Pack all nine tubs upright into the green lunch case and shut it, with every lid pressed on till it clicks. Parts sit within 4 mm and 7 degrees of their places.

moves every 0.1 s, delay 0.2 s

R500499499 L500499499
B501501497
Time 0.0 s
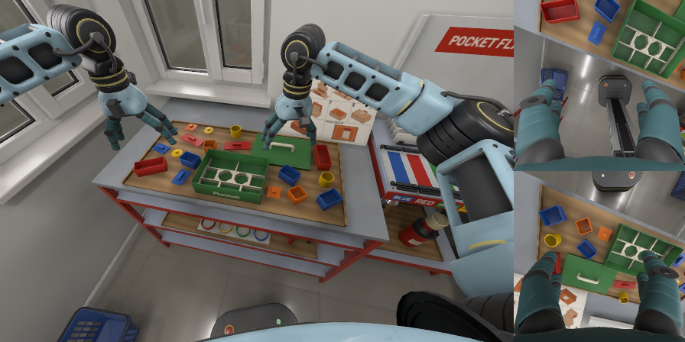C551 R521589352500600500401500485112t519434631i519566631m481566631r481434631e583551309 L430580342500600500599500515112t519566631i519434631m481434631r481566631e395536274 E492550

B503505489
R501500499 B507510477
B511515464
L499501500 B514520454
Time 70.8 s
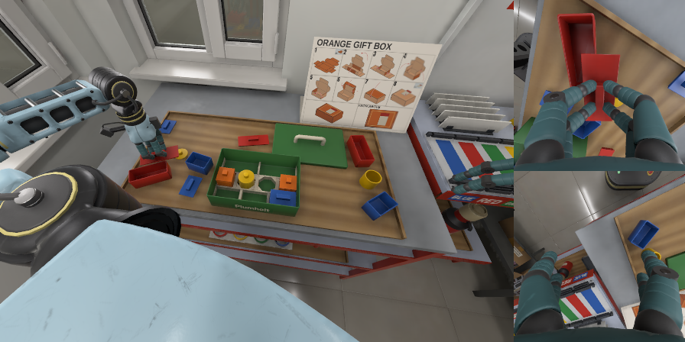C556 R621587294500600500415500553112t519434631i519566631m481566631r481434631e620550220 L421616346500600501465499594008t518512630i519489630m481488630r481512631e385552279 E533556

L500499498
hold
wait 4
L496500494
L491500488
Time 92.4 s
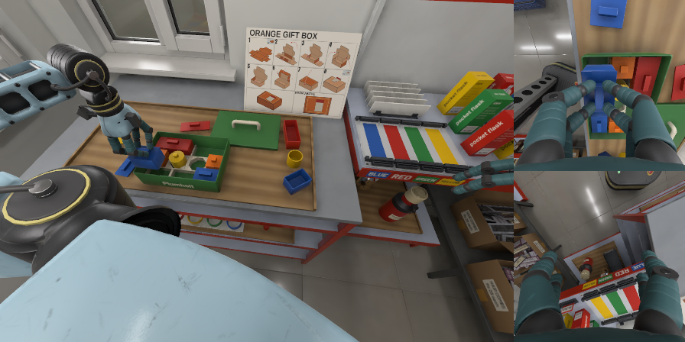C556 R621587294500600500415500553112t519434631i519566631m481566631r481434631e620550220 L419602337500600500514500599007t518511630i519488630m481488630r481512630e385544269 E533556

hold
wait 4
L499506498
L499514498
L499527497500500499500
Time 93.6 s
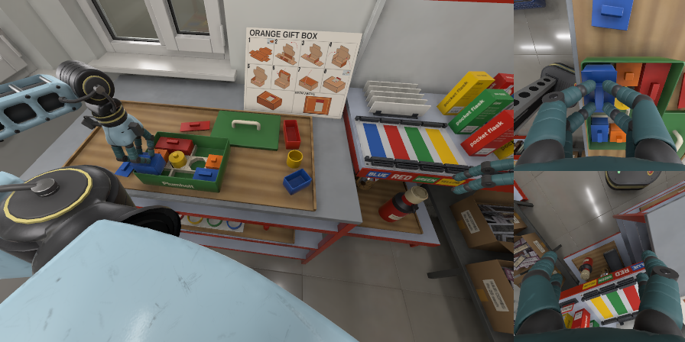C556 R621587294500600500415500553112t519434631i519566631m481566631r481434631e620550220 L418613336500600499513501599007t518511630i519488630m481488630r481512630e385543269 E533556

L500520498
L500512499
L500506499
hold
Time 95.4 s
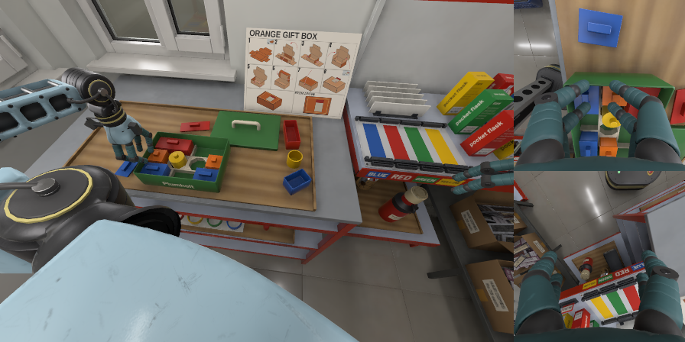C556 R621587294500600500415500553112t519434631i519566631m481566631r481434631e620550220 L407614348500600499509500600027t518521631i519479631m481479631r481521631e385545276 E533556

L445503554501493501500
L446504553501493501500
L450506550501493501500
L456508544501494501500
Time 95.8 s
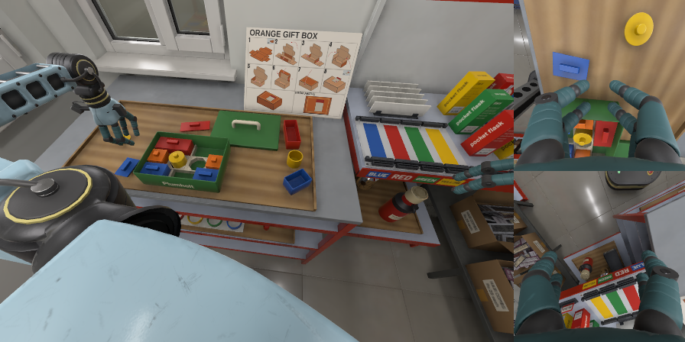C556 R621587294500600500415500553112t519434631i519566631m481566631r481434631e620550220 L390615366502600499501501600027t518521631i519479631m481479631r481521631e388548290 E533556

L468511532501495502500
L479511520
L489508510
hold
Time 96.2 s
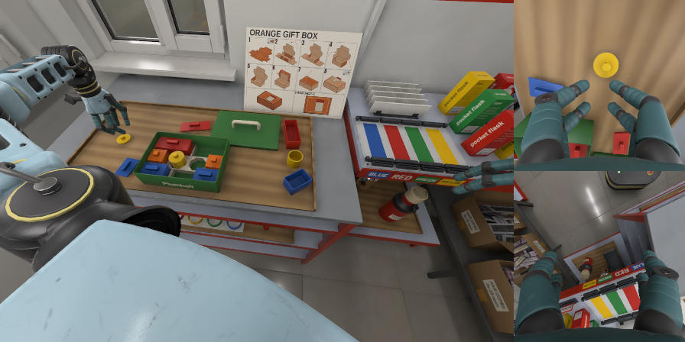C556 R621587294500600500415500553112t519434631i519566631m481566631r481434631e621550219 L378618377502600499495501600027t518521631i519479631m481479631r481521631e395551304 E533556

hold
hold
hold
hold
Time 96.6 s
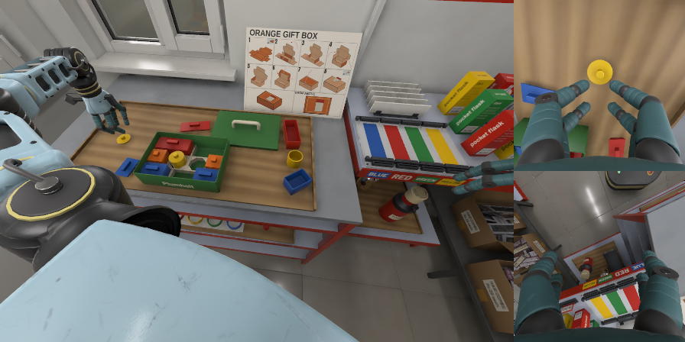C556 R621587294500600500415500553112t519434631i519566631m481566631r481434631e620550219 L377619379500600500495500600027t518521631i519479631m481479631r481521631e396551306 E533556

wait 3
L500505498
L500512498
L500520498
L500525499
L501525499
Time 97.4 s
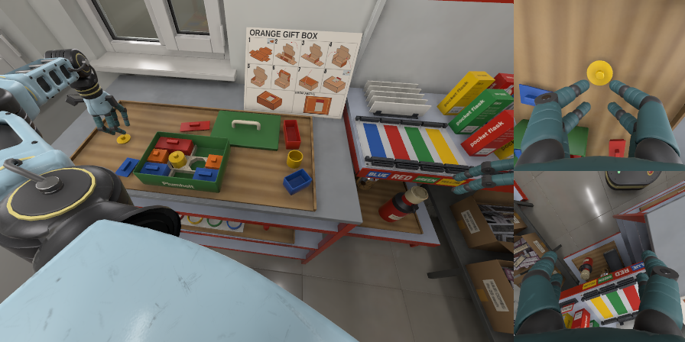C556 R621587294500600500415500553112t519434631i519566631m481566631r481434631e620550220 L376623379500600500495500600027t518521631i519479631m481479631r481521631e396552307 E533556

L501521499501499500500
L501513499
L500506498
hold
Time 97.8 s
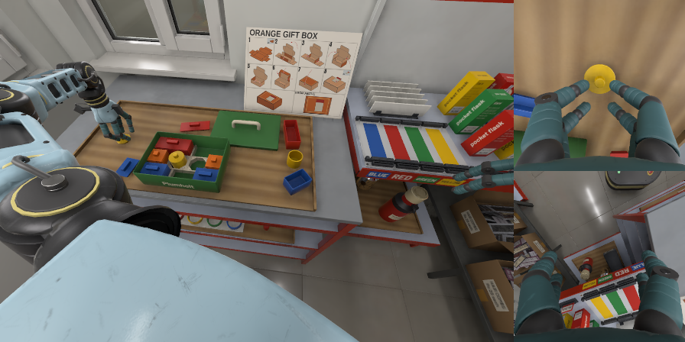C556 R621587294500600500415500553112t519434631i519566631m481566631r481434631e620550219 L377630379500600500494500600027t518521631i519479631m481479631r481521631e398553308 E533556

hold
hold
hold
Lt500490500i500510500m500510500r500490500
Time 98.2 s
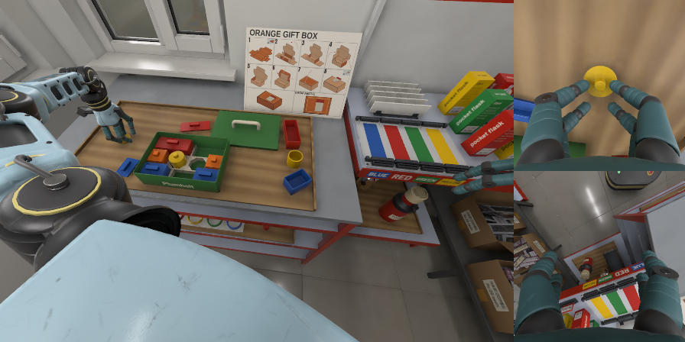C556 R621587294500600500415500553112t519434631i519566631m481566631r481434631e620550219 L377631379500600500494500600027t518521631i519479631m481479631r481521631e398553308 E533556

Lt500497499i500505499m500505499r500496499
Lt500497500i500504500m500503500r500497500
Lt500496500i500505500m500504500r500496500
Lt500497501i500504501r500497501
Lt500496500i500504500
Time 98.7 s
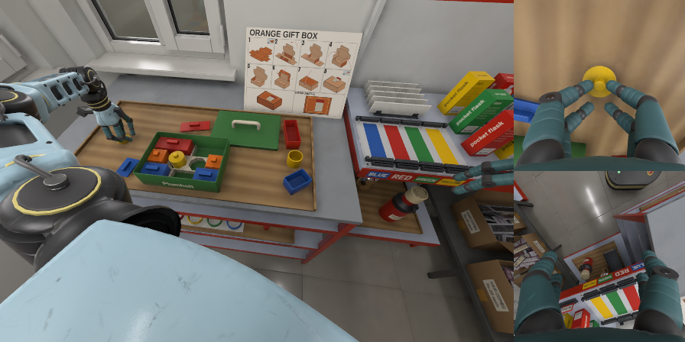C556 R621587294500600500415500553112t519434631i519566631m481566631r481434631e620550219 L376631379500600500494500600014t518515631i519485631m481485631r481515631e398553308 E533556

Lt500498499i500504498m500502499r500498499
Lt500493497i500512495m500509496r500490496
Lt500488494i500519491m500516492r500483492
Lt500487494i500520490m500517491r500483491
L501495499t500486494i500521490m500513493r500487493
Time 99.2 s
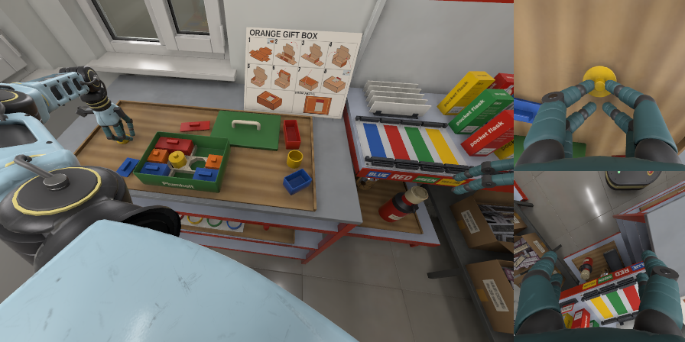C556 R621587294500600500415500553112t519434631i519566631m481566631r481434631e620550219 L377631379500600500494500600011t518514631i519487631m481491629r481509629e398553308 E533556

L501488499t500487495m500512494r500488494
L502475499
L505458498t500489496i500518492m500509496r500491496
L516447498500497500500t500493498i500512495m500503499r500497499
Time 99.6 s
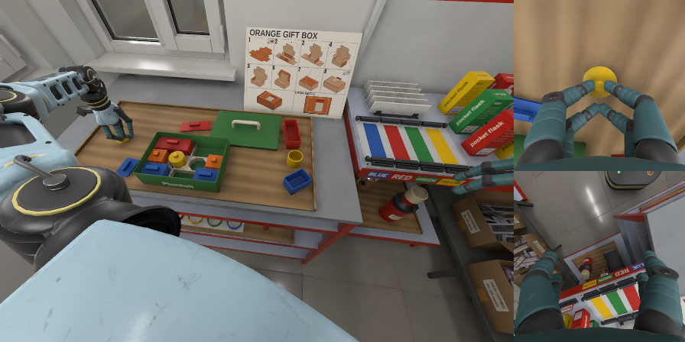C556 R621587294500600500415500553112t519434631i519566631m481566631r481434631e620550219 L377629379500600500494500600010t518513630i519487631m481494627r481505628e397552307 E533556

L534445496500494500500t500492497i500514494m500505498r500495498
L552455495500490500500t500490496i500516493m500508496r500493496e491496486
L567471494500487500500t500488495i500518492m500510495r500490495e493498490
L576486493500485500500t500487495i500520491m500512494r500489494e498501497
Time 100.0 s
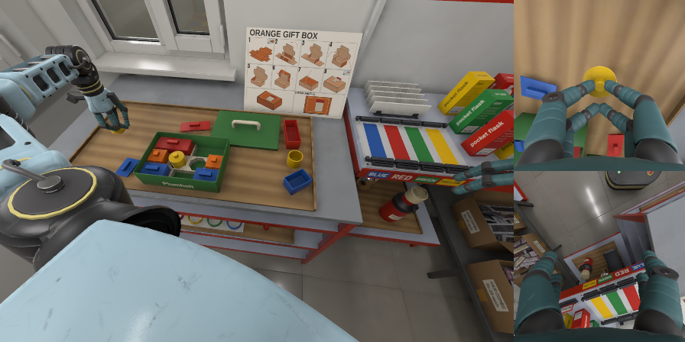C556 R621587294500600500415500553112t519434631i519566631m481566631r481434631e621550220 L386612378500600501489499599010t518513631i519487631m481494628r481506628e394549302 E533556

L581496493499485499500i500521490r500488494
L583500492499484499500m500512494
L583502492499484499500
L583502492500484499500
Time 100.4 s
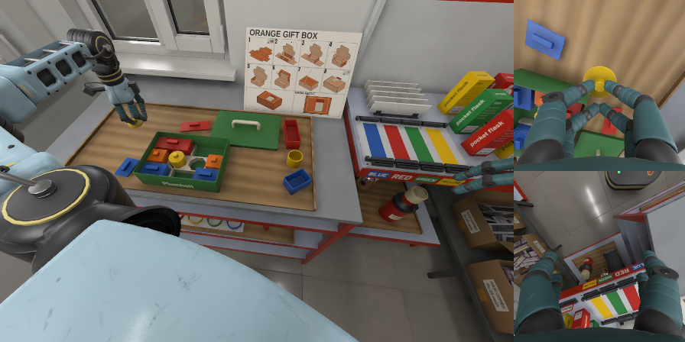C556 R621587294500600500415500553112t519434631i519566631m481566631r481434631e620550220 L407609377499600501474499597010t518513630i519487631m481494628r481506628e393550302 E533556

L583502492500484499500
L583502492500484499500
L583502492500484499500
L583502492500485499500
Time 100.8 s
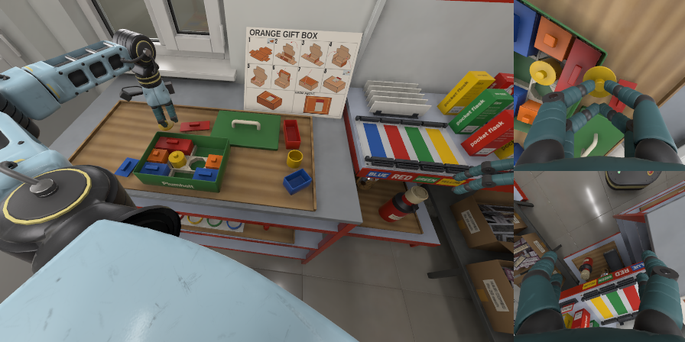C556 R621587294500600500415500553112t519434631i519566631m481566631r481434631e620550220 L433609375499600501457499591010t518513630i519487631m481494628r481506628e398551309 E533556

L583502492500485499500e535505536
L583501492500485499500e541503537
L582501493500484499500
L581501493500484499500
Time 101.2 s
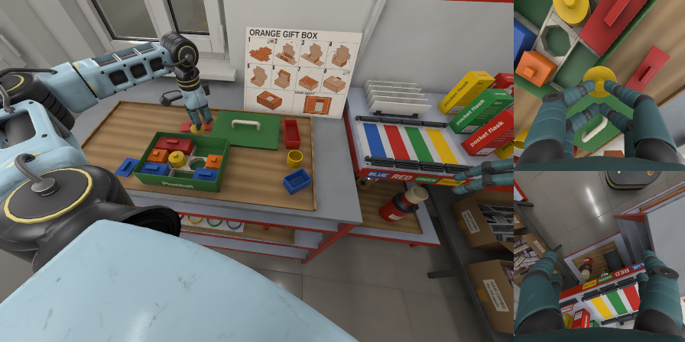C556 R621587294500600500415500553112t519434631i519566631m481566631r481434631e620550219 L460611373499600500442499582010t518513630i519487631m481494628r481506628e408553320 E533556

L581501492500484499500
L581501492500485499500
L582501492500485499500
L582502493500485499500
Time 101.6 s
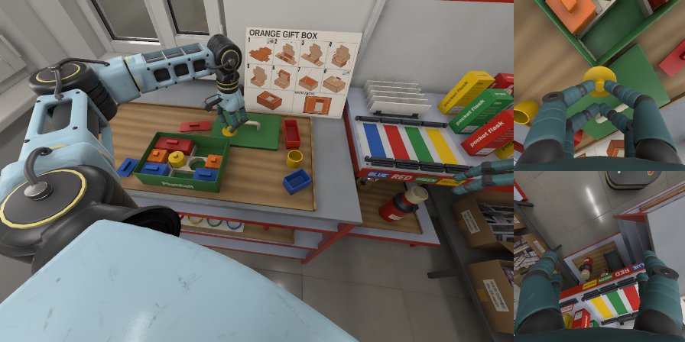C556 R621587294500600500415500553112t519434631i519566631m481566631r481434631e620550219 L490611372499600500427500569010t518513630i519487631m481494628r481506628e425554331 E533556

L581502493501484499500
L578503493501485500500
L573505493501486500500
L560509494501488499500
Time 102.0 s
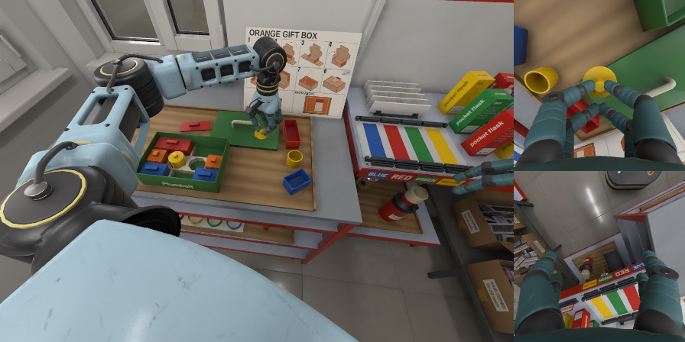C556 R620587294500600500415500553112t519434631i519566631m481566631r481434631e620550219 L513612370500600500418500557010t518513630i519487631m481494628r481506628e447556336 E533556

L542511495501492499500
L524511497501495499500
hold
Lt500489496i500518492m500509496r500491496
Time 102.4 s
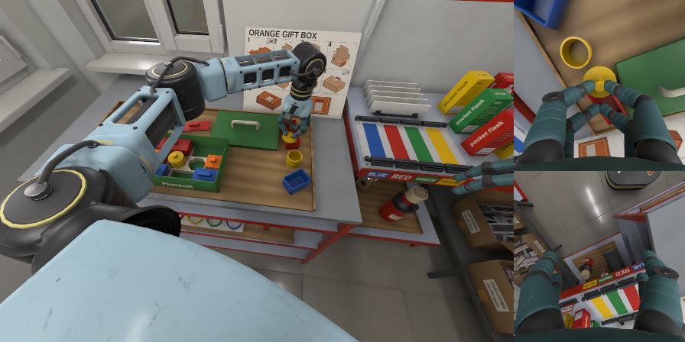C556 R620587294500600500415500553112t519434631i519566631m481566631r481434631e620550219 L533615368499600500411499546010t518513630i519487631m481494628r481506628e463558335 E533556

Lt500493498i500512495m500503499r500497499
Lt500495499i500510497m500501500r500499500
Lt500494498i500510496
Lr500498499
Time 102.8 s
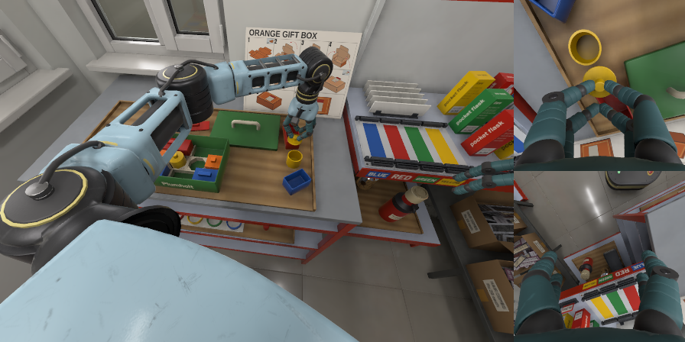C556 R620587294500600500415500553112t519434631i519566631m481566631r481434631e620550219 L534616368500600501411499545011t518514631i519487631m481494628r481506629e464558335 E533556

hold
hold
L498499500
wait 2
L498499499
hold
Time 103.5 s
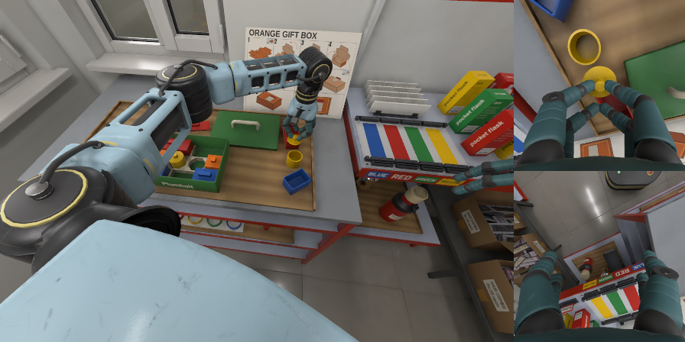C556 R620587294500600500415500553112t519434631i519566631m481566631r481434631e620550219 L534616369500600501411499545011t518514631i519487631m481493629r481507629e464558335 E533556

hold
hold
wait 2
L499500493
L499500485
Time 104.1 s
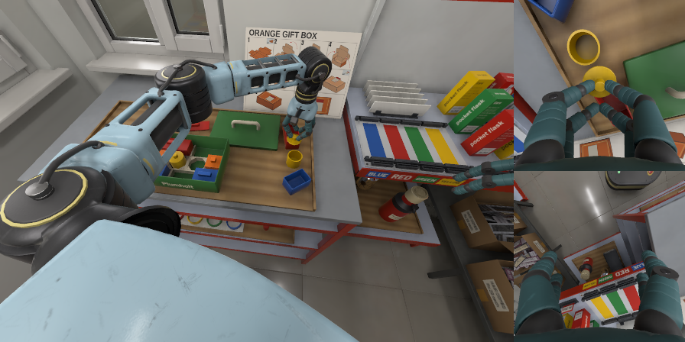C556 R620587294500600500415500553112t519434631i519566631m481566631r481434631e620550219 L533616369500600501411499545011t518514631i519487631m481493629r481507629e464558335 E533556

L499501475
L499502470e490500501
L499503471499500500500e493499501
L499503477t500492497i500512495m500504498r500496498
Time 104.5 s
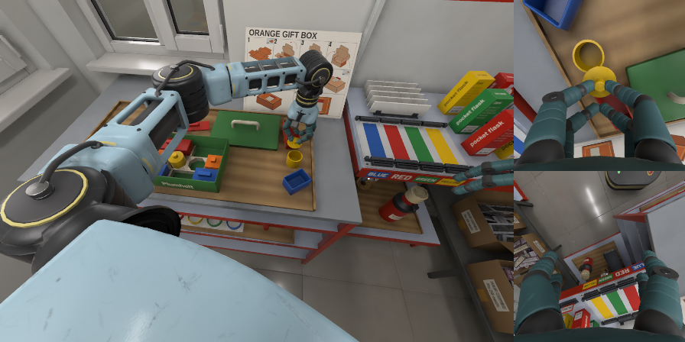C556 R620587294500600500415500553112t519434631i519566631m481566631r481434631e620550219 L533616362500600501411499545011t518514631i519487631m481493629r481507629e461558336 E533556

L499506484t500494498i500510496m500502499r500498499
L499508490
L499512494
L499514497
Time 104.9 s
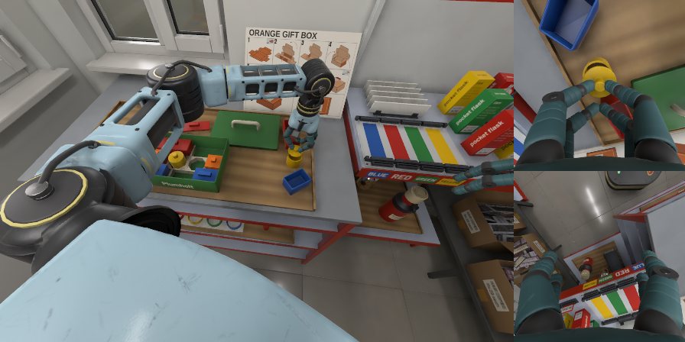C556 R620587294500600500415500553112t519434631i519566631m481566631r481434631e620550219 L534619356500600500411500545011t518514631i519487631m481493628r481507629e460558336 E533556

L499514499
L499513499
L499509499
Lt500492497i500512495m500504498r500496498
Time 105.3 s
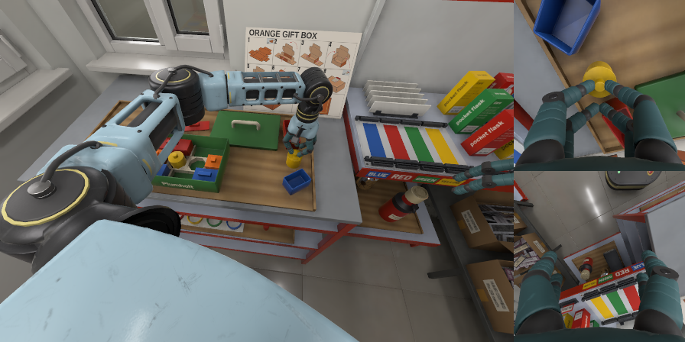C556 R620587294500600500415500553112t519434631i519566631m481566631r481434631e620550220 L534622356500600500411500545011t518514631i519487631m481493628r481507629e460560336 E533556

Lt500491497i500514495m500506497r500494497
Lt500490496i500516494m500508496r500492496
Lt500488495i500518492m500510495r500490495
Lt500487494i500520491m500512494r500488494
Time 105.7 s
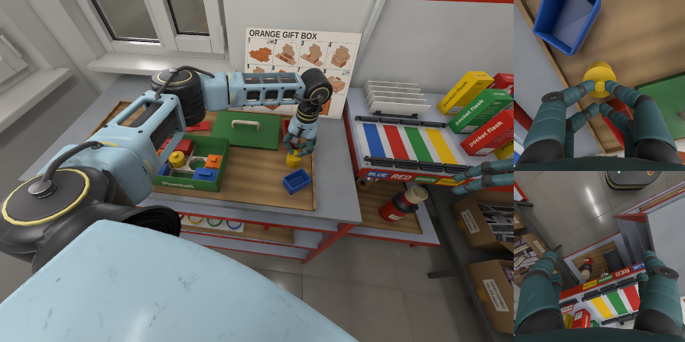C556 R621587294500600500415500553112t519434631i519566631m481566631r481434631e620550220 L534622356500600500411500545010t518513630i519487630m481494628r481506628e461560336 E533556

L498503500i500521491m500512494
L498495500t500487495r500488494
L496480500
L493459499
L479449498500499500500t500491497i500514494m500506497r500494497
L456455496500497500500t500492497i500512494m500504498r500496498
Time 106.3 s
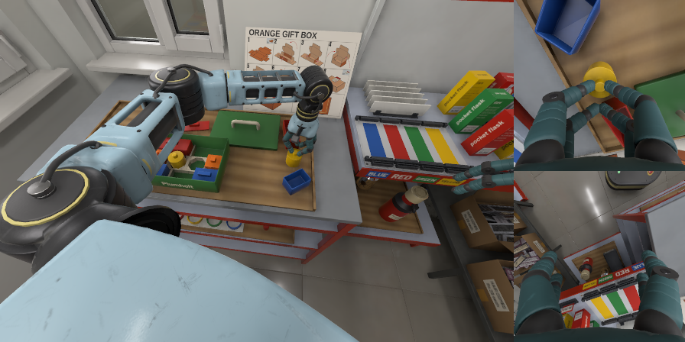C556 R620587294500600500415500553112t519434631i519566631m481566631r481434631e620550219 L533617356500600500411500545010t518513630i519488631m481495628r481506628e459558336 E533556

L435469496500496500500t500491496i500515493m500506497r500494497
L421481495500495500500t500489496i500517492m500508496r500491496
L416487495499495500500t500488495i500519491m500510495r500489495
L414490494499495501500t500487495i500521490m500512494r500488494
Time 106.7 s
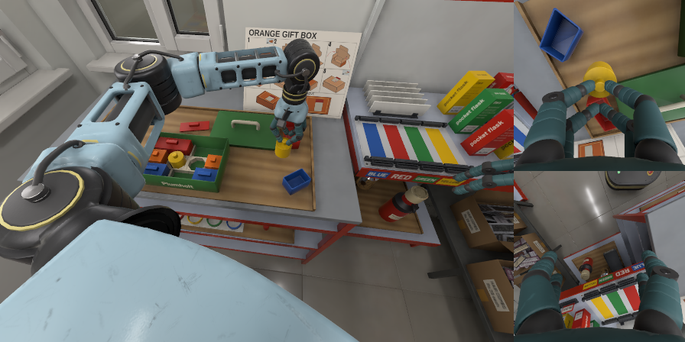C556 R620587294500600500415500553112t519434631i519566631m481566631r481434631e620550219 L516605355500600501409500542010t518513630i519487631m481494628r481506628e441554336 E533556

L414490494499495501500
L414491494499495501500
L414491494499495501500
L414491494499496501500
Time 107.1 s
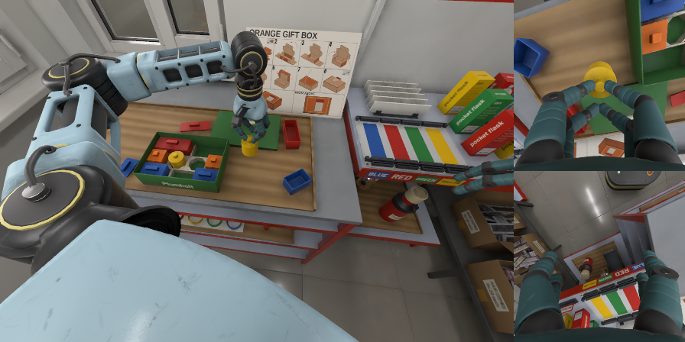C556 R620587294500600500415500553112t519434631i519566631m481566631r481434631e620550219 L489602353501600500407501536010t518513630i519488631m481494628r481506628e417552326 E533556

L416492494499496501500
L421494494500496501500
L434498495500496501500
L454505496
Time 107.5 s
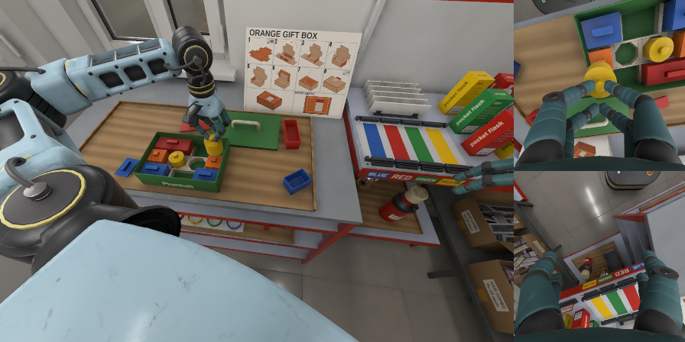C556 R621587294500600500415500553112t519434631i519566631m481566631r481434631e620550219 L460600352501600500405501531010t518513630i519488631m481494628r481506628e398550309 E533556

L473509497
Lt500489496i500518492m500509496r500491496
Lt500493498i500512495m500503499r500497499
L498500499500499501500t500495498i500510496m500501499r500499499
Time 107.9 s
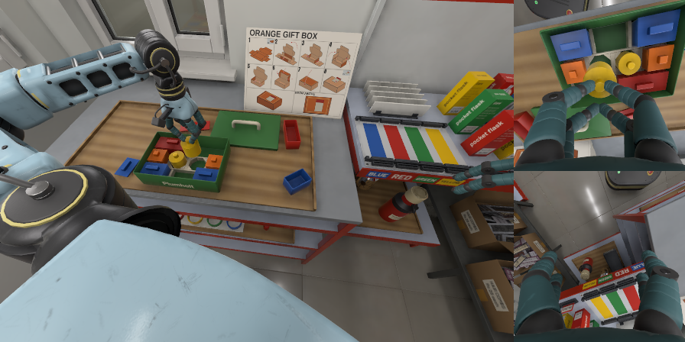C556 R621587294500600500415500553112t519434631i519566631m481566631r481434631e620550220 L451602351500600500405500530010t518513630i519487631m481494628r481506628e393549301 E533556

hold
Lt500494498m500502499r500498499
hold
hold
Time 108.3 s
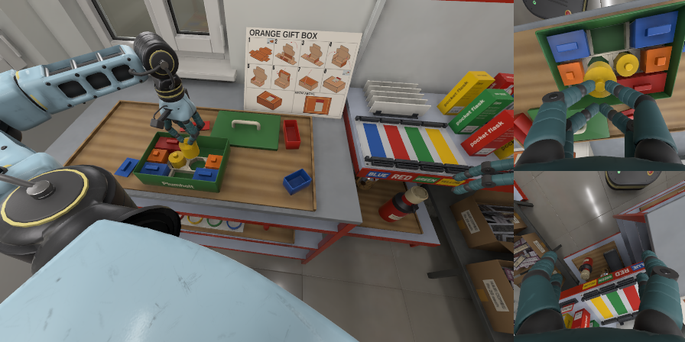C556 R621587294500600500415500553112t519434631i519566631m481566631r481434631e620550220 L450602351500600500404500529011t518514631i519487631m481493628r481507628e392549300 E533556

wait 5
L501499499
hold
hold
L501500498
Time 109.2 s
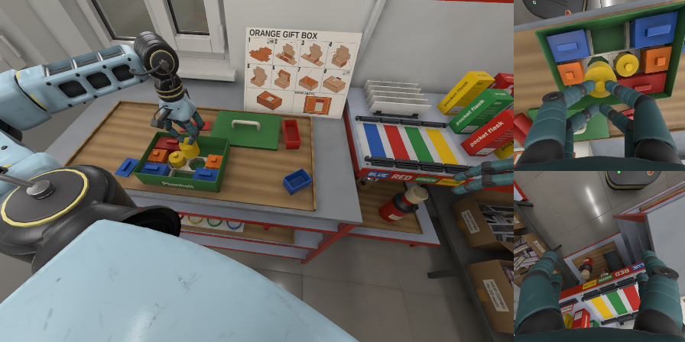C556 R621587294500600500415500553112t519434631i519566631m481566631r481434631e620550220 L450602351500600500404500529011t518514631i519487631m481493628r481507628e393549301 E533556

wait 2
L500499499
hold
L500503499
L501509498
L501520498
L501532498
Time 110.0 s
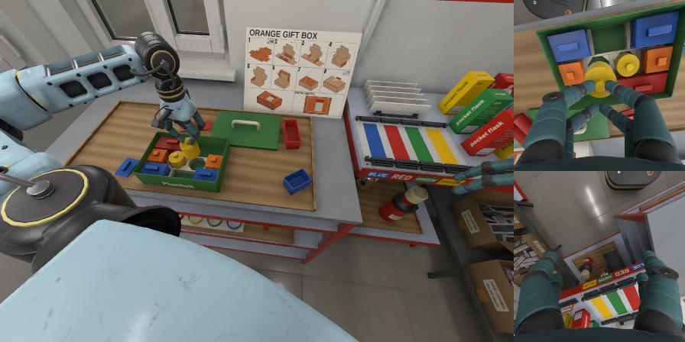C556 R621587294500600500415500553112t519434631i519566631m481566631r481434631e620550220 L451603351499600500404499529011t518514631i519487631m481493628r481507628e393549301 E533556

L500538498
L500536498t500492497i500512495m500504498r500496498
L500530499t500491496i500514494m500506497r500494497
L500524499t500489496i500516493m500508496r500492496
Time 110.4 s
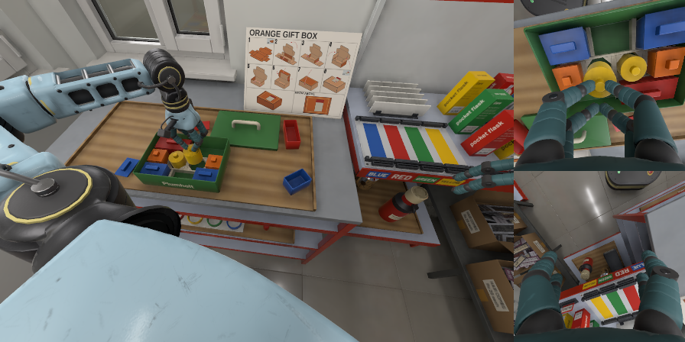C556 R621587294500600500415500553112t519434631i519566631m481566631r481434631e620550220 L451614351499600500404499529011t518514631i519487631m481493628r481507628e393549301 E533556

L500517499t500488496i500518492m500510496r500490496
Lt500487495i500520490m500512494r500488494
Lt500489496i500518492m500509496r500491496
Lt500493498i500512495m500503499r500497499
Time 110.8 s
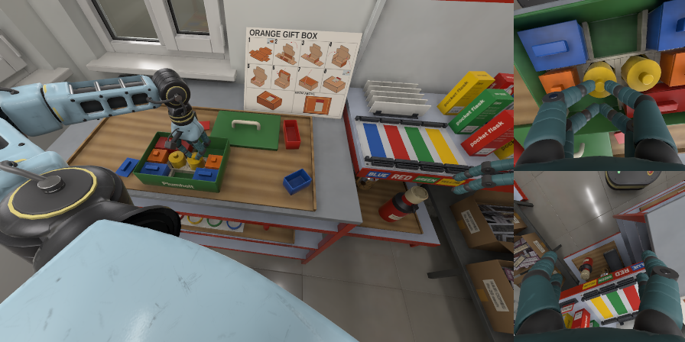C556 R621587294500600500415500553112t519434631i519566631m481566631r481434631e620550219 L451621351499600500404500529010t518513631i519487631m481494628r481506628e394550302 E533556

Lt500495498i500510496m500501499r500499499
hold
Lt500495498i500507497m500501499r500498499
Lt500498500i500503499m500501500r500499500
Lt500501500i500499500m500499500r500501500
L500498499t500503500i500497500m500497500r500503500
L499496499t500505500i500495500m500495500r500505500
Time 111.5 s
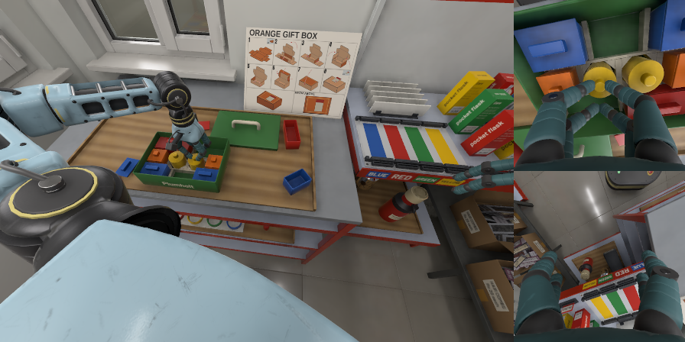C556 R621587294500600500415500553112t519434631i519566631m481566631r481434631e620550220 L451621351499600500404500529013t518515631i519486631m481493628r481508629e394550303 E533556

L497490499t500506500i500493500m500491502r500509502
L492485498t500504500i500495500m500491502r500509502e495501493
L476480497t500501500m500492502r500508502e489500481
L459478496500499500500
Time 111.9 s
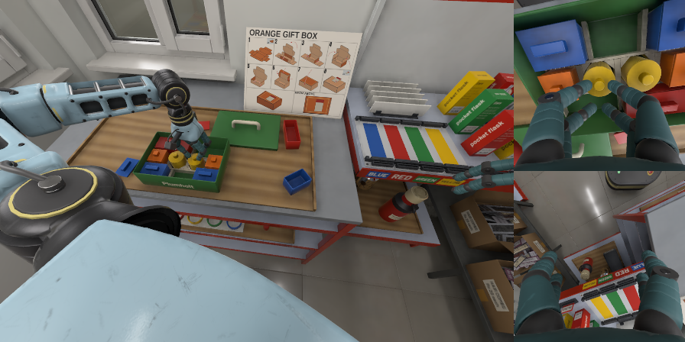C556 R621587294500600500415500553112t519434631i519566631m481566631r481434631e620550219 L450619350499600500404499529024t518520631i519481631m481486629r481514630e393549301 E533556

L440482494500498500500m500497501r500503501
L427489493500498500500m500498501
L420495493500498500500
L418497493500498500500r500501500e490495455
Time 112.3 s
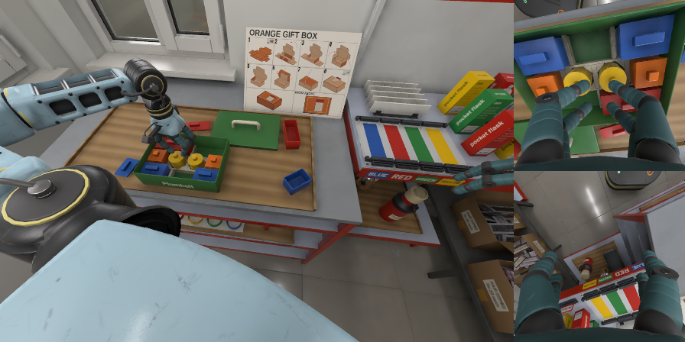C556 R621587294500600500415500553112t519434631i519566631m481566631r481434631e620550220 L430613349500600500404500527024t518520631i519480631m481481631r481519631e388548289 E533556

L418499493500497501500e493497460
L419500493e496499469
L424507493500498501500e498499477
L433513493500498500500e499500486
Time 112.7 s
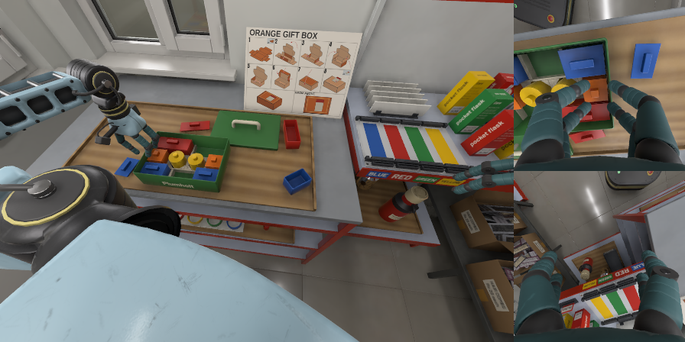C556 R621587294500600500415500553112t519434631i519566631m481566631r481434631e620550220 L407612347500600500403500525024t518520631i519480631m481480631r481520631e385546275 E533556

L452518495e499503492
L471519497
L487514498
hold
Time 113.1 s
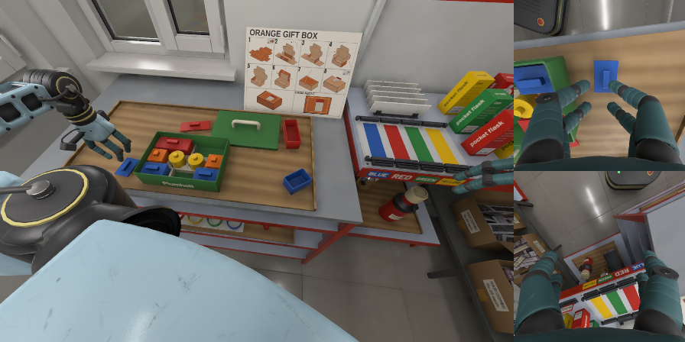C556 R621588294500600500415500553112t519434631i519566631m481566631r481434631e621551220 L389619346501600500403501523024t518520631i519480631m481480631r481520631e385548271 E533556

hold
hold
hold
hold
hold
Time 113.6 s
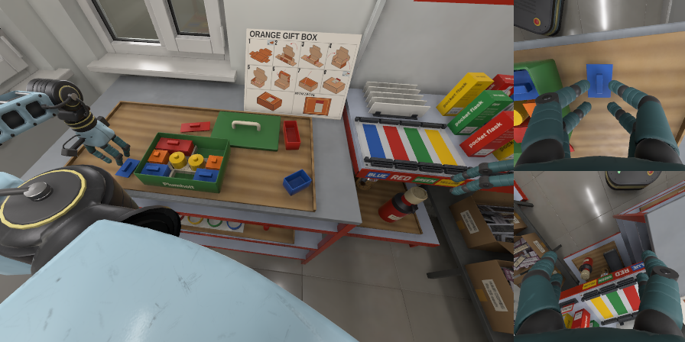C556 R621588294500600500415500553112t519434631i519566631m481566631r481434631e620551220 L388621346501600500403501523024t518520631i519480631m481480631r481520631e385548271 E533556

hold
L501506499
L501512499500500501500
L501520500
L500525499
L500525499
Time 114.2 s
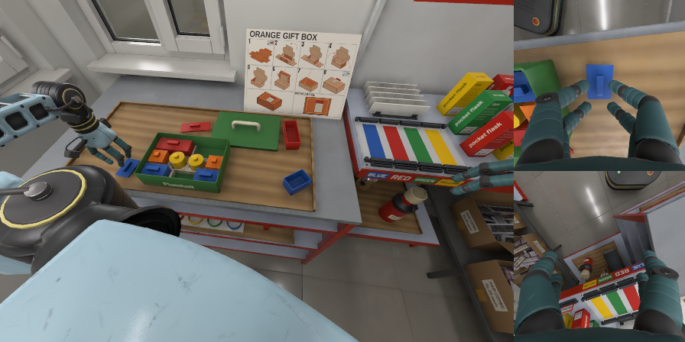C556 R621588294500600500415500553112t519434631i519566631m481566631r481434631e620551220 L388624346500600500403500523024t518520631i519480631m481480631r481520631e385548272 E533556

L500522498
L500514498
hold
hold
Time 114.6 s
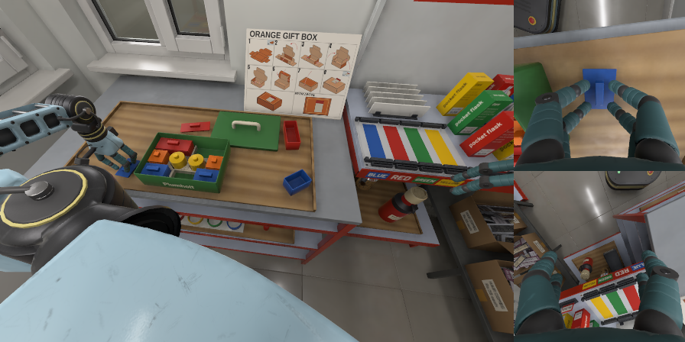C556 R621588294500600500415500553112t519434631i519566631m481566631r481434631e620551220 L388632346500600500403500523024t518520631i519480631m481480631r481520631e385549274 E533556

hold
Lt500495500i500505500m500505500r500495500
hold
Lt500495500m500505500
Lt500495500i500505500m500505500r500495500
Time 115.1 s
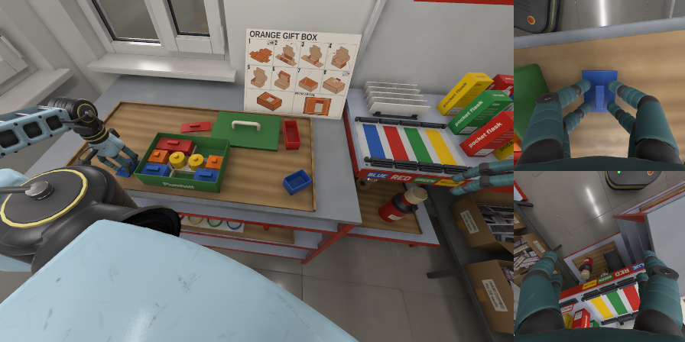C556 R621588294500600500415500553112t519434631i519566631m481566631r481434631e620551220 L388632346500600500403500523017t518516631i519483631m481483631r481517631e385549274 E533556

Lt500495500i500505500m500505500r500495500
Lm500505500r500499500
Lt500498499i500503499m500503499r500496499
Lt500493496i500511495m500510495r500488495
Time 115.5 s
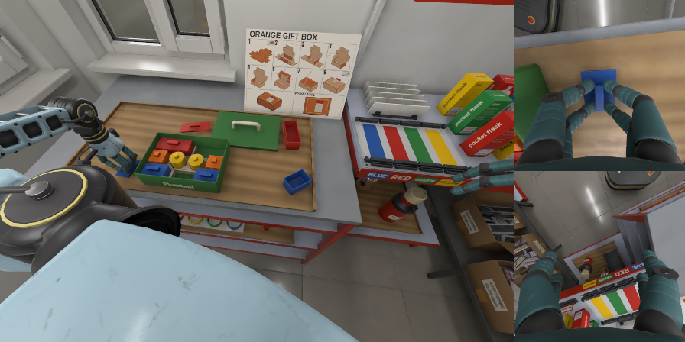C556 R621588294500600500415500553112t519434631i519566631m481566631r481434631e620551220 L388632346500600500403500523011t518512632i519486631m481487631r481514631e385549274 E533556

Lt500488494i500518491m500517491r500481491
Lt500487494i500520490m500519490r500479490
L500498499
L500492499r500481491
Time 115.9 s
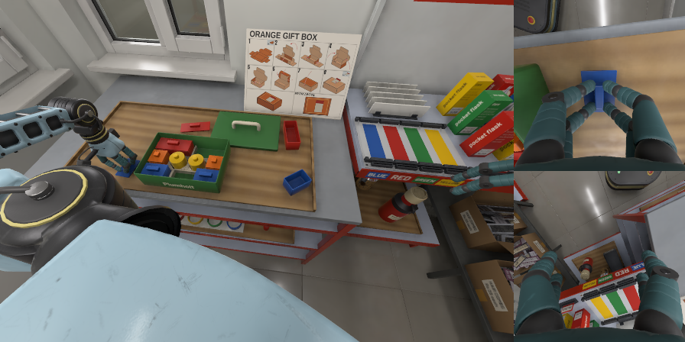C556 R621588294500600500415500553112t519434631i519566631m481566631r481434631e620551220 L388632346500600500403500523008t518511630i519488630m481489630r481512630e385549274 E533556

L501483499e500500496
L503467499e499500490
L508453499500501500500
L524446499500503500500
